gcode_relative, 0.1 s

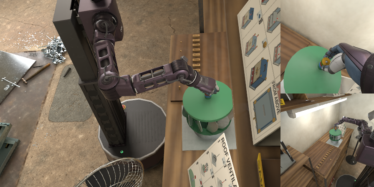R 480 -439 270, 4 18 -98, 98 -20 0, 20, tips 10 22 104, 20 54 105, 4 56 105, -9 35 47, -18 35 43. Base. Camera 379 -1284 1356, -13 62 -77, 98 -2 -18

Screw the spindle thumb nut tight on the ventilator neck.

G91 G1 X0.0 Y-0.3 Z-0.1 A0.8 B0.0 C-3.1 S5.1
M100 (ring) 0.1 0.9 -0.9
